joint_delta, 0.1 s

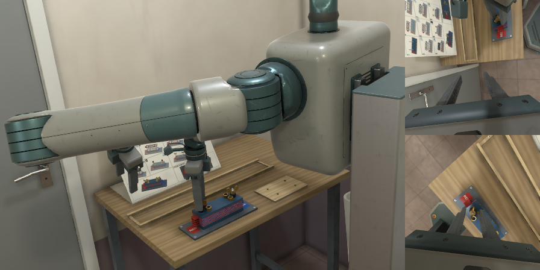R joints 61 16 -88 103 -119 90 54, 494 13 90, 1 0 -100, 54 -84 0, 40. L joints 88 52 -106 122 -124 56 -20, 602 206 230, 41 -23 -88, -88 13 -45, 66. Torso joints 896. Base. Camera -473 940 864, 66 -66 -37, -73 -68 -9

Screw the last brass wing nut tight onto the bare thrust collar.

R500505498512500497491500 B500500500
